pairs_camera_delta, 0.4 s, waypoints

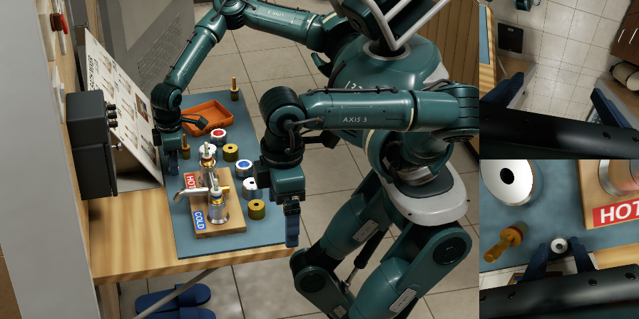R -173 16 2080, 3 81 59, 18 57 -80, 38. L 73 95 1331, 4 80 59, 19 58 -80, 110. Base. Camera 1263, -4 -80 -59

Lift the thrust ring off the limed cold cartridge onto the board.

R: position x=+12 y=-39 z=-62 grip=+5 | L: position x=+0 y=+0 z=+0 | base forward=+0 left=+0 turn_left=+0.0
